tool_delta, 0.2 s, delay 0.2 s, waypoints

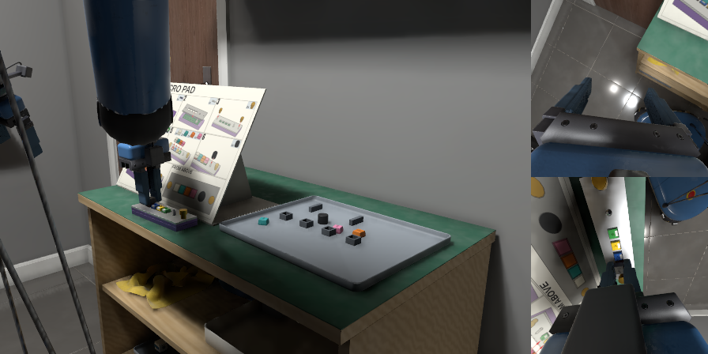R -247 287 936, 4 100 4, -69 6 -73, 17. L -544 181 994, 0 88 47, 87 24 -43, 94. Camera 329, 0 25 97, 100 0 0

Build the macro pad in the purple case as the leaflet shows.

R500501510500501500483 L500500500500500500500
